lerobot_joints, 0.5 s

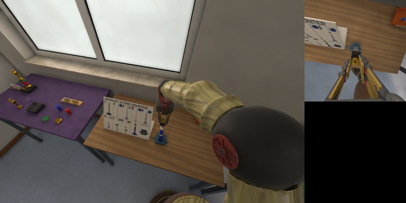R joints -42 8 27 93 0 52 -163, 438 371 322, 0 0 -100, 43 -90 1, 26. Torso joints 258. Camera 44 234 995, 57 31 -76, 48 -88 0
{"j1.pos": -42.4, "j2.pos": 7.9, "j3.pos": 26.9, "j4.pos": 92.6, "j5.pos": -0.4, "j6.pos": 52.4, "j7.pos": -162.7, "grip.pos": 19, "t1.pos": 258.2}

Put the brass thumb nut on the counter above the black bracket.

{"j1.pos": -42.3, "j2.pos": 8.2, "j3.pos": 27.4, "j4.pos": 92.7, "j5.pos": -0.4, "j6.pos": 51.3, "j7.pos": -162.7, "grip.pos": 12, "t1.pos": 258.2}
